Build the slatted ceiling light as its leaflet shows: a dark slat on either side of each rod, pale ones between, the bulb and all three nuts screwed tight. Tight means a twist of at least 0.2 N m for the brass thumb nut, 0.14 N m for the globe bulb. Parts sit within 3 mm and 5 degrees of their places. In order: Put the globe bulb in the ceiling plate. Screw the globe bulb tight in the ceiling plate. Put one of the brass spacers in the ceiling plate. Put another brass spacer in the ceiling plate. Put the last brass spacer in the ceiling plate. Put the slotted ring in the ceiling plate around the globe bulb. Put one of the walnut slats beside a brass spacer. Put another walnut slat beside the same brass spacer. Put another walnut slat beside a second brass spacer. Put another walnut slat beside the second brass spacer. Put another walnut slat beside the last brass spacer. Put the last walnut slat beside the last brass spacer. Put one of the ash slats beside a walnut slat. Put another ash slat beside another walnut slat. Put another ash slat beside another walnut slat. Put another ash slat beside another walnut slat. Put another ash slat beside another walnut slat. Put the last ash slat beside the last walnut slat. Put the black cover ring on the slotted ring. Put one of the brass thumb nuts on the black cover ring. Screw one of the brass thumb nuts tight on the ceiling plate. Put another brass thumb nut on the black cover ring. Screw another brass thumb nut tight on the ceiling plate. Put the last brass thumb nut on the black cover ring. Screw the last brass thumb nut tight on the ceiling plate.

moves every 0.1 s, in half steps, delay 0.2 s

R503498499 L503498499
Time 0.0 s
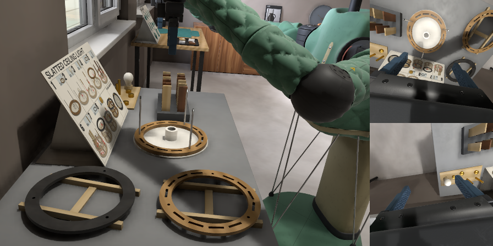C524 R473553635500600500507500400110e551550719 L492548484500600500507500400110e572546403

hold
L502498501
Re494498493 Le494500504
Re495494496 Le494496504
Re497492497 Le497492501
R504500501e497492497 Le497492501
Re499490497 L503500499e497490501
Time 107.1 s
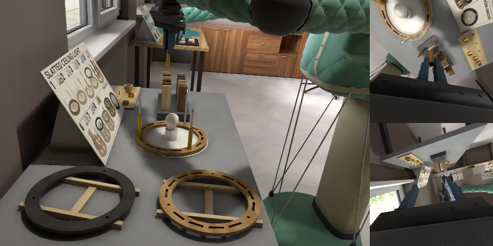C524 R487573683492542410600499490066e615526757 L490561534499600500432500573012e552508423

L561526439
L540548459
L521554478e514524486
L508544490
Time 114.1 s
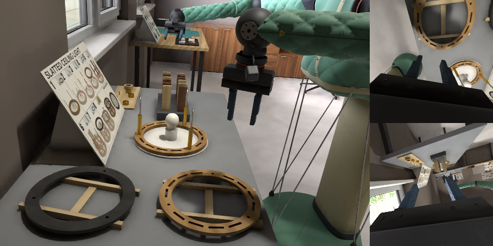C524 R487573683491542410600499490066e614527757 L539577428500600501407500536044e650513371

L534542412500488500500
L528560429500490500500
L519566454498492499500
L511556476
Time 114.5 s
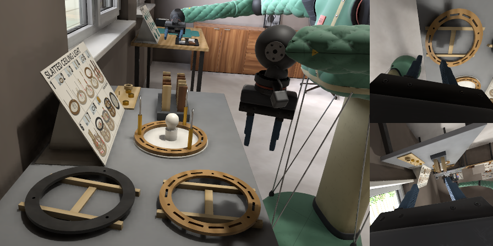C524 R487573683491542410600499490066e614527757 L546585408500600501404500527044e665512371

L505534493
L503514499
hold
hold
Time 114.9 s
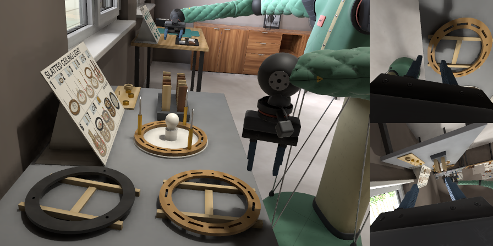C524 R487573682492542410600499490066e614527757 L548595403501600500403500525044e667512371

hold
hold
L502498501
L501498503
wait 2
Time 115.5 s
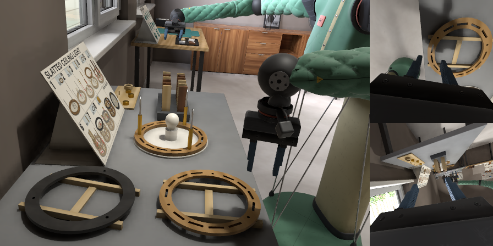C524 R487573683492542410600499490066e614527757 L548595403500600500403500525044e667512371

hold
L503514499
L501534498
L500558500
L500572500
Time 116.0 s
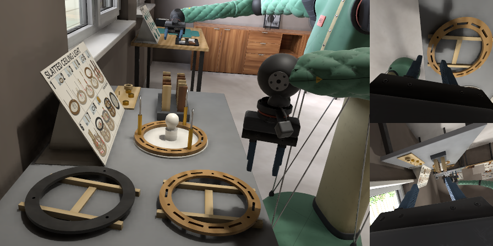C524 R487573683492542410600499490066e614527757 L548596404500600500403500525044e667512371

L500580500
L501576498
L503558499
L504542501
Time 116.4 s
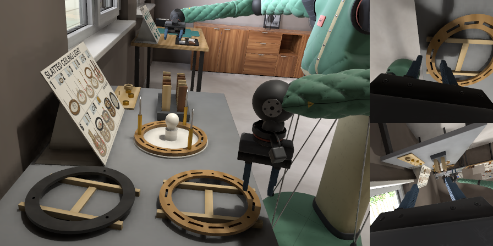C524 R487573683492542410600499490066e614527757 L548611404501600500403501525044e662514371

L502530501
L502526501
L503514499
hold
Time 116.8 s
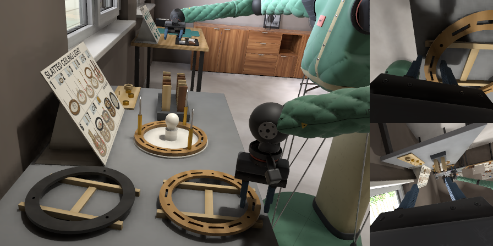C524 R487573683492542410600499490066e614527757 L548621404500600500403500525044e659516371

hold
L502496501499502502471
hold
L500498500500500500500
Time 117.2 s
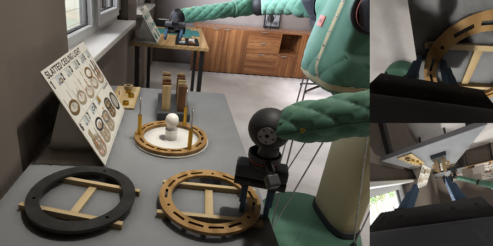C524 R487573683492542410600499490066e614527757 L548623403500600500403500525044e658516371

hold
hold
L502498501
hold
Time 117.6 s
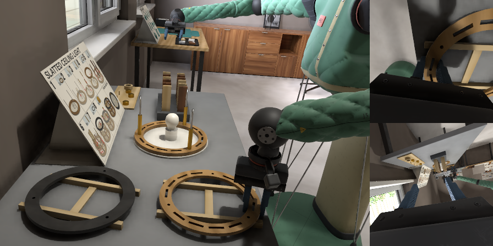C524 R487573683492542410600499490066e614527757 L548623403500600500403500525028e658516371

hold
L502478501
L502452501
L501420503
L498400510
L490394528502504501500
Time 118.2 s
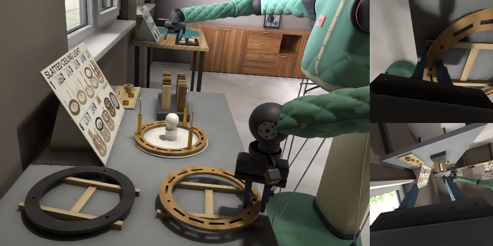C524 R487573682492542410600499490066e614527757 L548619404500600500403500525028e660516371

L483398547502506501500
L473412567500508500500
L468426582500508500500
Re492506499 L465440591500510500500e427500501
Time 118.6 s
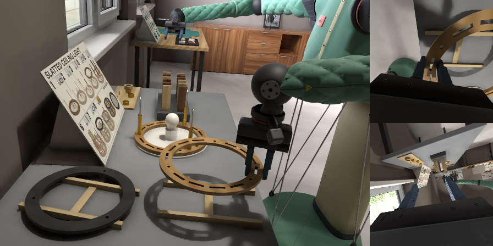C524 R487573683491542410600499490066e614527757 L546598409500600500404500527028e662513371

L464450598500510500500
L459448613502512501500
L455450622500514500500
L460462611500514500500
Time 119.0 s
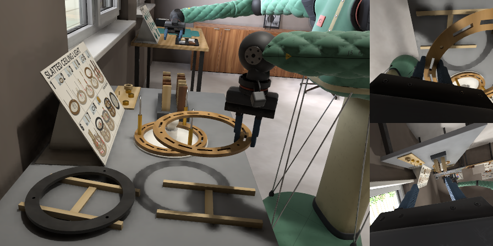C524 R487573683492542410600499490066e614527757 L539587425500600500405500533028e652514371

L460464605501512503500
L462462603501512503500
L462464603502512501500
L462474605502512501500
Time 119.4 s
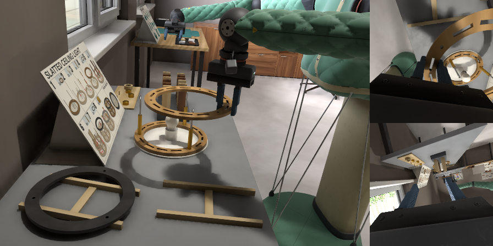C524 R487574683492542410600499490066e614527757 L530578449500600499409501541028e631513374

L463490601502510501500e393500537
L470518583502508501500e408502537
L478542560500506500500e430516530
L491552531501504503500e458526521
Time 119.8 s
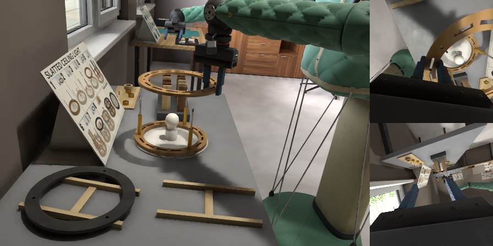C524 R487573683492542410600499490066e614526757 L522573471500600500413500549028e610513380

L498544512501502503500e476518513
L503526499
hold
hold
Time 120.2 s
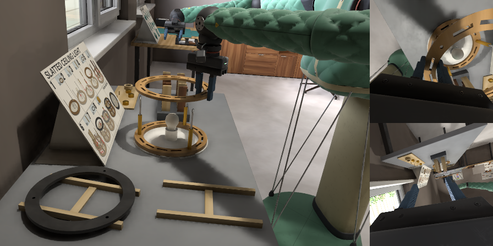C524 R487573683492542410600499490066e614526757 L518583480500600500414500552028e601516384

hold
hold
hold
L501498496
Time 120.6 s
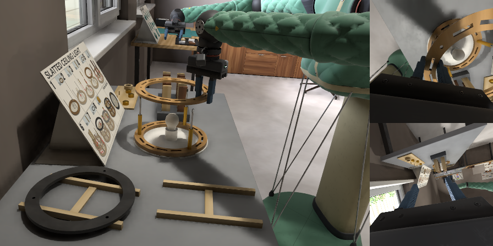C524 R487573683492542410600499490066e615526757 L519584480500600500414500552028e600516384

hold
L503498497
hold
hold
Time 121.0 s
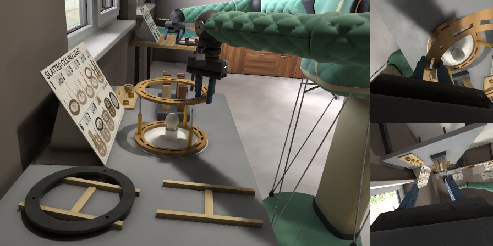C524 R487573683492542410600499490066e615526757 L518584480500600500414500552028e601516384

hold
L501510498
L501524498
L501526498
L501518498
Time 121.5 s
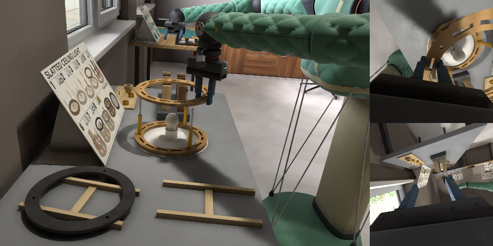C524 R487573683492542410600499490066e614526757 L518586479500600500414500552028e601517384

L503514499
L503512499
L501510496
L501504496
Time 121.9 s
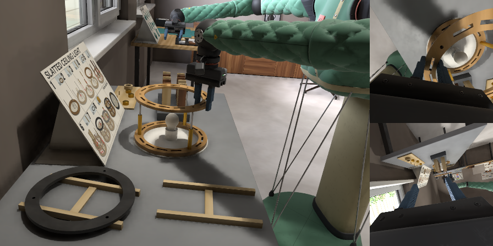C524 R487573683492542410600499490066e614526757 L518590479500600500414500552028e600519384

L503500497500498500500
hold
L503500499
hold
L502500501500500500500
hold
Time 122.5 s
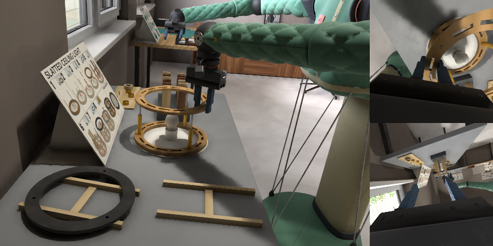C524 R487573683492542410600499490066e614526757 L518591479500600500414500552028e600519384

L501498498500502500500
hold
hold
L501498496
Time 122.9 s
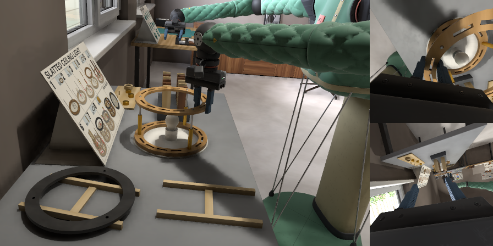C524 R487573683492542410600499490066e614526757 L518592479500600500415500552028e600520385

hold
L503498497501498503500
hold
L503500499500498500500
L503502499
L503504499500500500500
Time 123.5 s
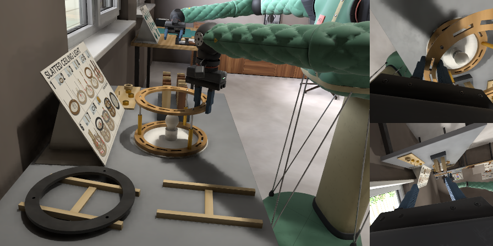C524 R487573683492542410600499490066e614526757 L518592479499600500414499552028e601520384

L501502498
hold
hold
L503514499
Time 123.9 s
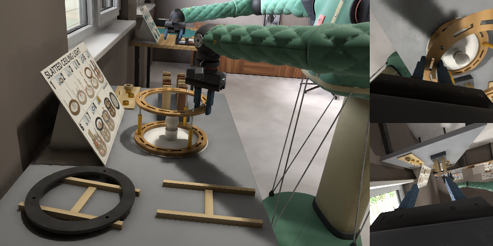C524 R487573683492542410600499490066e614526757 L518593479500600500414500552028e600520385

L503532499
L503542499
L501540498
L501536498
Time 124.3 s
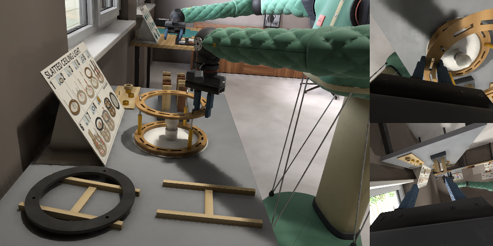C524 R487573683492542410600499490066e614526757 L518596479500600500414500552028e600521385

L503530499e486508508
L503516499
hold
hold
